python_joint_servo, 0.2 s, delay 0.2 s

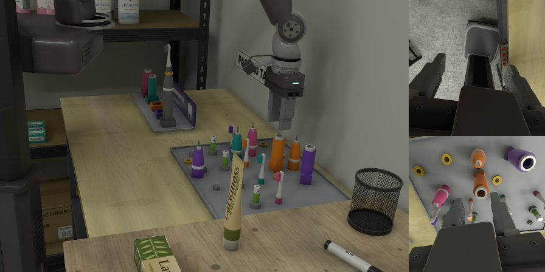R joints 92 47 25 74 1 34 -27, 49 -648 136, 1 0 -100, -91 -41 -1, 43. L joints -17 8 6 129 0 37 17, 333 102 327, 0 0 -100, 0 -100 0, 94. Torso joints 871. Base. Camera -1050 -503 549, 92 3 -39, 5 -100 5
right.servo_j([1.602, 0.827, 0.439, 1.288, 0.025, 0.588, -0.479])
right.gripper.move(0.043)
left.servo_j([-0.297, 0.147, 0.106, 2.246, 0.003, 0.643, 0.294])
left.gripper.move(0.094)
torso.move(0.871)
base.move(0.000, 0.000, 0.000)

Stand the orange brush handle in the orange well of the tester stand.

right.servo_j([1.610, 0.870, 0.436, 1.254, 0.005, 0.574, -0.503])
left.servo_j([-0.297, 0.147, 0.106, 2.247, 0.001, 0.642, 0.296])
